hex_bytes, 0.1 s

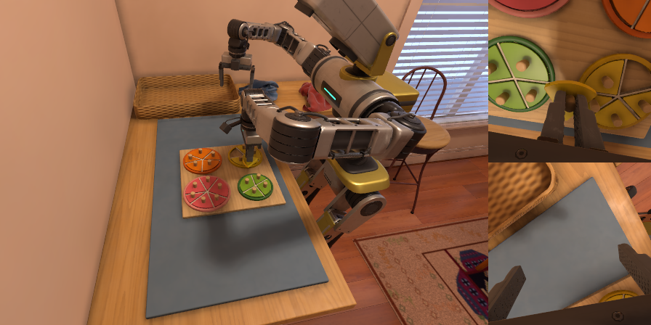R -12 471 1022, 0 100 0, 99 0 -16, 110. L 41 565 679, 0 100 0, -17 0 99, 12. Base. Camera 1497, 3 66 75, 100 -4 0

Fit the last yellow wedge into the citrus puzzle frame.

8008008008008008000068848FB80780C807980FFF800800800
